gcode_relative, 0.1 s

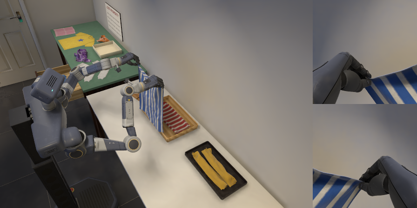R 671 -92 1323, 75 1 -67, 67 0 75, 0, tips 15 38 125, 21 51 126, 4 49 125, -13 47 122, -28 49 109. L 671 209 1322, 74 0 -67, -67 0 -74, 0, tips 15 -37 126, 22 -49 125, 4 -49 126, -12 -47 122, -28 -49 110. Base. Camera 72 -1054 2159, 38 64 -66, 86 -51 0

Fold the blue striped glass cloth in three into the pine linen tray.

T1 G91 G1 X-2.6 Y-0.6 Z-0.2
T2 G91 G1 X-3.1 Y-0.4 Z-0.4
M100 (base) 2.4 0.5 0.0
